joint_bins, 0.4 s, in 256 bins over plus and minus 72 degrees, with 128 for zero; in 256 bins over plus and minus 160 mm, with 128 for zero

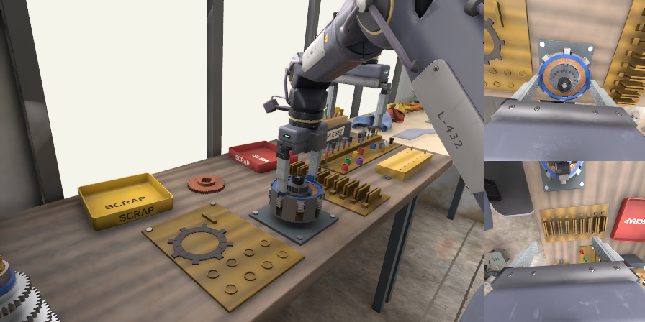R joints -14 25 -6 75 -17 83 -79, 507 -213 215, 0 0 -100, 100 0 0, 110. L joints -29 50 2 71 -20 70 39, 516 -28 100, 0 0 -100, 0 -100 0, 100. Torso joints 429. Base. Camera 167 490 377, 66 -65 -37, -69 -72 4

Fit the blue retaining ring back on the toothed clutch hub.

128 128 128 128 128 128 128 255 128 128 128 128 128 128 128 255 128 128 128 128
